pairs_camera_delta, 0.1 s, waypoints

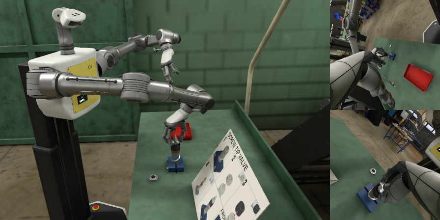R 48 142 1278, 3 91 41, -93 18 -33, 33, tips 14 25 134, 26 73 135, 6 75 135, -11 46 60. L 46 -179 1524, 48 82 32, 31 -50 81, 104, tips 9 10 133, 26 -112 135, 6 -113 135, -11 -44 71. Base. Camera 784, -2 -92 -40

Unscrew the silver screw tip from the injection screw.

R: position x=-2 y=-1 z=+1 rotation rx=-2.0 ry=-34.8 rz=-15.4 grip=-14 thumb thumb_x=+1 thumb_y=+20 thumb_z=-5 index index_x=-1 index_y=-8 index_z=-2 middle middle_x=+0 middle_y=-9 middle_z=-4 ring ring_x=-1 ring_y=+0 ring_z=+0 | L: position x=-1 y=+0 z=+0 thumb thumb_x=+0 thumb_y=+0 thumb_z=+0 index index_x=-1 index_y=+0 index_z=+0 middle middle_x=+0 middle_y=+0 middle_z=+0 ring ring_x=+0 ring_y=+0 ring_z=+0 | base forward=+0 left=+0 turn_left=+0.0
